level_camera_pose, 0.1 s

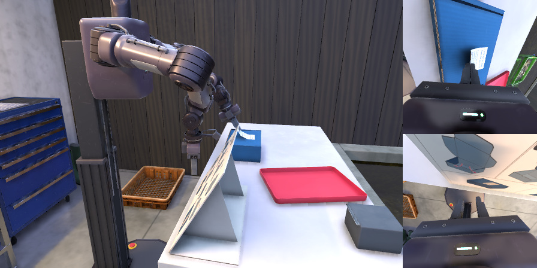R -35 452 924, 0 100 3, 1 3 -100, 28. L 192 412 1332, 49 87 -11, 85 -50 -18, 0. Base. Camera 1342, -1 31 95, 100 2 0
R491613481500600503501503400028 L548603583549587489585450482000 B500500500

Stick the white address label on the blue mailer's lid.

L548603583549586490585450482016
